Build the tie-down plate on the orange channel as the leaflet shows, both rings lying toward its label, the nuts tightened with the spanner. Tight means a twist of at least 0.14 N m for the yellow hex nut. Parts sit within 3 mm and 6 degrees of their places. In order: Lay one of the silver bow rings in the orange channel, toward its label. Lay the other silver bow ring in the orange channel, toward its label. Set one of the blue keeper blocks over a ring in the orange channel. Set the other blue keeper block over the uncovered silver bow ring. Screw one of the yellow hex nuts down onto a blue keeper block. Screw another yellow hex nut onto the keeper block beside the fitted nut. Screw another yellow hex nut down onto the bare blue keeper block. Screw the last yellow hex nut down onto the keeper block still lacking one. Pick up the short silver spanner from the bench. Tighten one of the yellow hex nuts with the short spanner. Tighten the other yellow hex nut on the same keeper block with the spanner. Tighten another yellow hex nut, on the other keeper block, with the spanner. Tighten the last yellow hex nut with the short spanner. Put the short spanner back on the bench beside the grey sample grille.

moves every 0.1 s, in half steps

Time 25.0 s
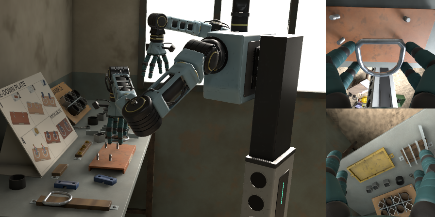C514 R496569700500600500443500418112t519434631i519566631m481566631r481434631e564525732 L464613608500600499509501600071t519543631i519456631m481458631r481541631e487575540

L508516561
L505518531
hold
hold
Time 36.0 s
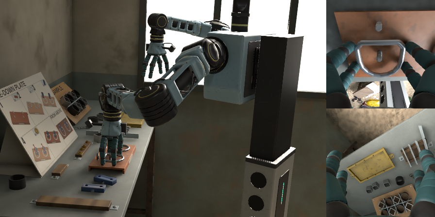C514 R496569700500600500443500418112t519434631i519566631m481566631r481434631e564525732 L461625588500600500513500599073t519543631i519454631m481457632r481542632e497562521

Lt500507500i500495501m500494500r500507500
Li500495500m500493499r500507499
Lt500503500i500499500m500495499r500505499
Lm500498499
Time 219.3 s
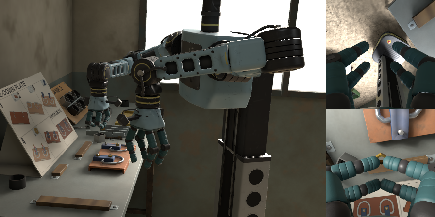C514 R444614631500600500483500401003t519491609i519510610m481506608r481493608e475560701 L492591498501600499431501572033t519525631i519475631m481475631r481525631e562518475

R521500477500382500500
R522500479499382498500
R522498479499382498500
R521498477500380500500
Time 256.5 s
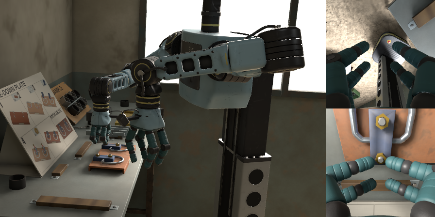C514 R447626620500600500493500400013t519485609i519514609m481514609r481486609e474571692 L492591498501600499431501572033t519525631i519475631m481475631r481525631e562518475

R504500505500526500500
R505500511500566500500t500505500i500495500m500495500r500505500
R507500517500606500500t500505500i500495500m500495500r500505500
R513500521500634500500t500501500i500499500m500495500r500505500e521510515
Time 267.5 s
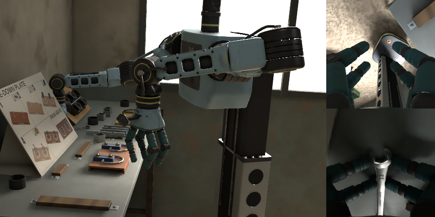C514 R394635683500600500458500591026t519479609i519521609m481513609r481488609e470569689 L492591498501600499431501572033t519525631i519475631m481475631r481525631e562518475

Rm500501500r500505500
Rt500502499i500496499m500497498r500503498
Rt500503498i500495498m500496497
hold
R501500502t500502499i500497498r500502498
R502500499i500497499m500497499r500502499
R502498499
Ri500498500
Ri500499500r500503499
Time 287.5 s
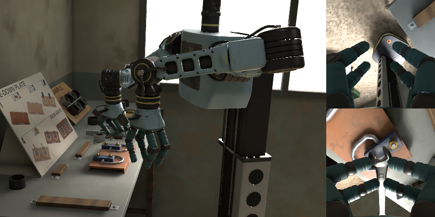C514 R460617620505599509425498566018t519482608i519517608m481512609r481491609e472571689 L492591498501600499431501572033t519525631i519475631m481475631r481525631e562518475

R497500455499452498500e468496456
R497500455499452498500e469494458
R497500455500454500500e468488459
R495500456498454501500e469486458
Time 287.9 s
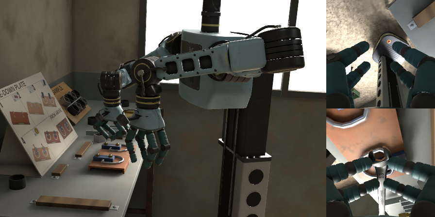C514 R460617612503599511410498543018t519482608i519517608m481512609r481491609e466570682 L492591498501600499431501572033t519525631i519475631m481475631r481525631e562518475

R495500456498454501500
R496500458500454500500
R498502460500456500500
R498508467500464500500
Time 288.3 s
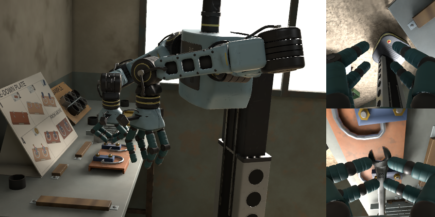C514 R459618605500599511402498517018t519482608i519517608m481512609r481491609e462569675 L492591498501600499431501572033t519525631i519475631m481475631r481525631e562518475

R498518474498472501500
R499530486
R501536492
R504532495
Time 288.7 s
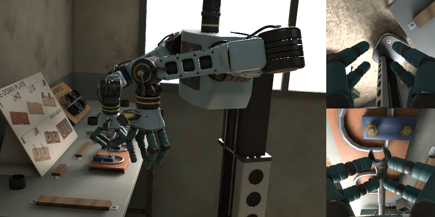C514 R458621601498599511400498505018t519482608i519517608m481512609r481491609e462570672 L492591498501600499431501572033t519525631i519475631m481475631r481525631e562518475

R502522493
R504512492
R504506492
hold
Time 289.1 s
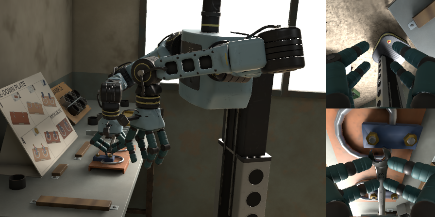C514 R458625599498599511400498505018t519482608i519517608m481512609r481491609e463572670 L492591498501600499431501572033t519525631i519475631m481475631r481525631e562518475

R503500498
hold
hold
R501498502500498500500
hold
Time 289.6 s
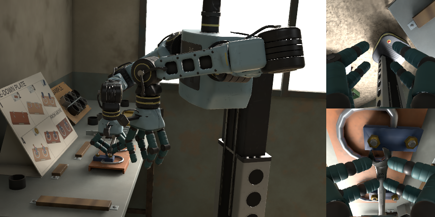C514 R459625599498599510400498505018t519482608i519517608m481512609r481491609e463572670 L492591498501600499431501572033t519525631i519475631m481475631r481525631e562518475

hold
hold
R501498502500498500500i500486489m500482482r500515487
R501498502500496497500
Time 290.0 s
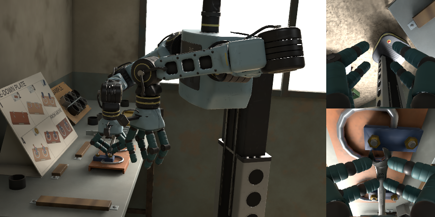C514 R459625599498599510400498504018t519482608i519517608m481511609r481491609e463572670 L492591498501600499431501572033t519525631i519475631m481475631r481525631e562518475

R503498498
R504500495
R504500492
R504500492
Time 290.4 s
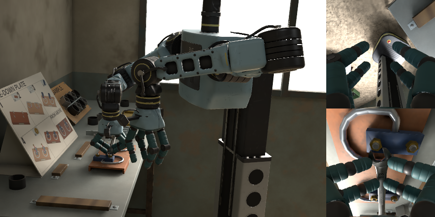C514 R459625598499599511400499503018t519482608i519517608m481511609r481491609e462572669 L492591498501600499431501572033t519525631i519475631m481475631r481525631e562518475

R502498493
hold
hold
hold
hold
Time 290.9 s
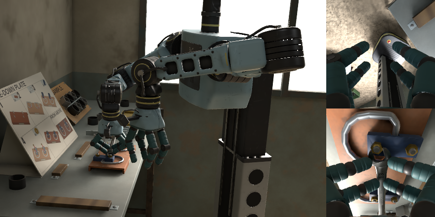C514 R459625597499599511400499503018t519482608i519517608m481511609r481491609e462572667 L492591498501600499431501572033t519525631i519475631m481475631r481525631e562518475

R503500498
R505500494
R506498491
R504498492500502500500
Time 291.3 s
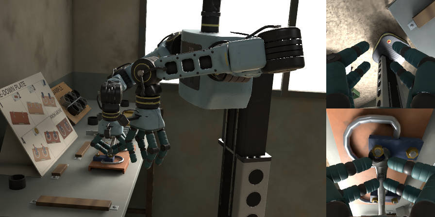C514 R459625595499599511400499503018t519482608i519517608m481511609r481491609e462572666 L492591498501600499431501572033t519525631i519475631m481475631r481525631e562518475

R506498495498516501500
R509498498498530501500
R511500502500540500500
R513500501500546500500
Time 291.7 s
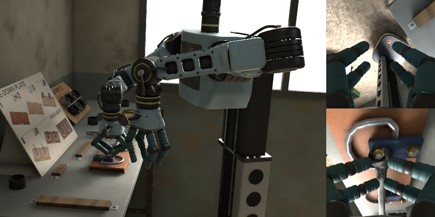C514 R461625595501599510402499519018t519482608i519516608m481511609r481491609e463574666 L492591498501600499431501572033t519525631i519475631m481475631r481525631e562518475

R512498499500546500500
R512498499500548500500e506508498
R512498499500548500500
R510500497500548500500
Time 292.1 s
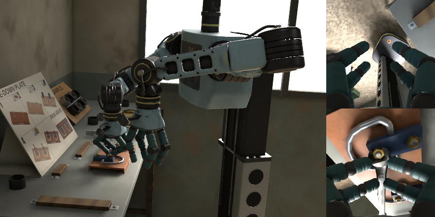C514 R462625594504599510411499545018t519482608i519516608m481511609r481491609e464576665 L492591498501600499431501572033t519525631i519475631m481475631r481525631e562518475

R510500497500546500500
R509498496500546500500
R509498496500548500500
R509498496500546500500
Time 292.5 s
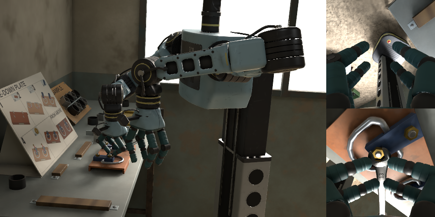C514 R464625594506599508426499567018t519482608i519516608m481511609r481491609e466578665 L492591498501600499431501572033t519525631i519475631m481475631r481525631e562518475

R508498497500534500500
hold
hold
hold
hold
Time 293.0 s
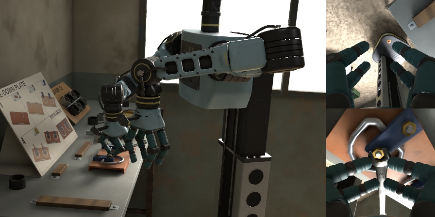C514 R465625593507599508433499574018t519482608i519516608m481511609r481491609e467579665 L492591498501600499431501572033t519525631i519475631m481475631r481525631e562518475

R500498503500496500500
R500498503500490500500
R498498504500488500500
R500500503500490500500
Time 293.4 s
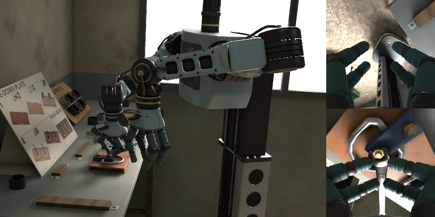C514 R464625593506599508429499571018t519482608i519516608m481511609r481491609e467579665 L492591498501600499431501572033t519525631i519475631m481475631r481525631e562518475

R502500506
R504500509
R509498518
R513494525e499494523
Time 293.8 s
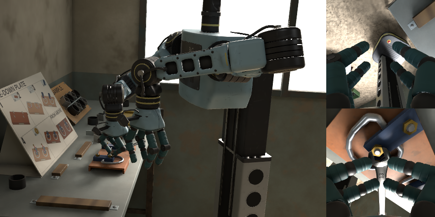C514 R465625595506599508428499569018t519482608i519516608m481511609r481491609e467579666 L492591498501600499431501572033t519525631i519475631m481475631r481525631e562518475

R515474527e486476525
R509454523500498500500e471456518
R497450517500488500500e465444513
R482460513502474499500e469450508
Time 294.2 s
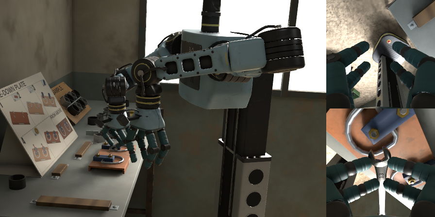C514 R466620598506600508427499568018t519482608i519516608m481511609r481491609e464573670 L492591498501600499431501572033t519525631i519475631m481475631r481525631e562518475

R471476511502464499500
R464488512502456499500
R463496510501454502500
R461498511501454502500
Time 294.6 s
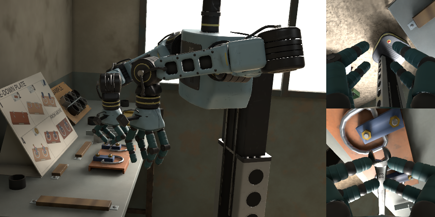C514 R460617599503599510412498547018t519482608i519516608m481511609r481491609e460568670 L492591498501600499431501572033t519525631i519475631m481475631r481525631e562518475

R460500510501454502500
R460500510501452502500
R460500510501452502500
R463500510500452500500
